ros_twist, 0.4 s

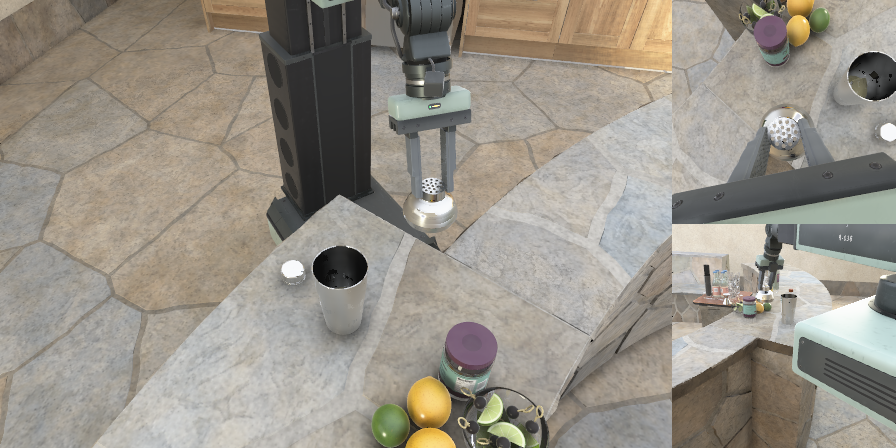R 736 -238 224, 34 -10 -93, -28 -96 0, 38. Camera 1205 -631 762, -63 30 -72, 47 88 -5

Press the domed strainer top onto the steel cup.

twist: {linear: {x: 0.015, y: -0.223, z: 0.001}, angular: {x: 0.00, y: -0.01, z: -0.26}}
gripper: {position: 0.035}
